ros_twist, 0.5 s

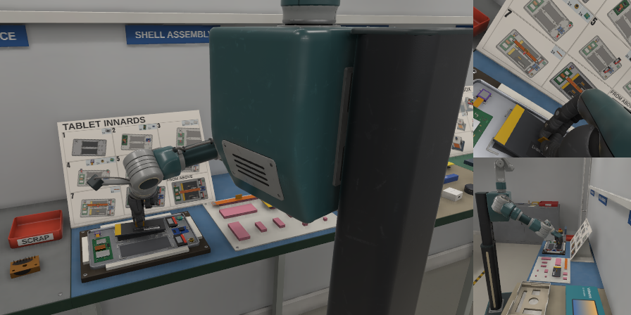R 526 70 42, 6 -2 -100, 94 -33 6, 0, tips 15 40 124, 23 53 126, 7 52 125, -10 42 56, -22 42 51. Base. Camera -290 382 530, 74 -57 -35, -61 -79 0

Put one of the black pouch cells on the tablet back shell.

twist: {linear: {x: 0.000, y: 0.001, z: -0.008}, angular: {x: -0.03, y: -0.01, z: 0.09}}
gripper: {position: 0.000}
thumb: {thumb_x: 0.000, thumb_y: 0.000, thumb_z: 0.000}
index: {index_x: 0.000, index_y: 0.000, index_z: 0.000}
middle: {middle_x: 0.000, middle_y: 0.000, middle_z: 0.000}
ring: {ring_x: 0.000, ring_y: 0.000, ring_z: 0.000}
little: {little_x: 0.000, little_y: 0.000, little_z: 0.000}
cmd_vel: {linear: {x: 0.000, y: 0.000}, angular: {z: 0.000}}
